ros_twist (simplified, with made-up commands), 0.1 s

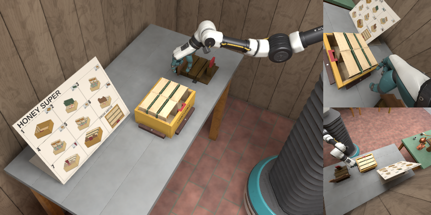R 674 -346 164, 2 6 -100, 100 -3 2, 29, tips 15 16 124, 15 76 126, 7 43 74, -10 40 66, -21 39 60. Base. Camera 898 726 1163, -8 -65 -76, -99 12 0

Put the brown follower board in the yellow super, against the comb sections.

twist: {linear: {x: -0.027, y: -0.089, z: 0.003}, angular: {x: -0.39, y: -0.10, z: 0.59}}
gripper: {position: 0.032}
thumb: {thumb_x: 0.000, thumb_y: 0.000, thumb_z: 0.000}
index: {index_x: 0.000, index_y: 0.000, index_z: 0.000}
middle: {middle_x: 0.000, middle_y: 0.000, middle_z: 0.000}
ring: {ring_x: 0.000, ring_y: 0.000, ring_z: 0.000}
little: {little_x: 0.000, little_y: 0.000, little_z: 0.000}
cmd_vel: {linear: {x: 0.000, y: 0.000}, angular: {z: 0.00}}
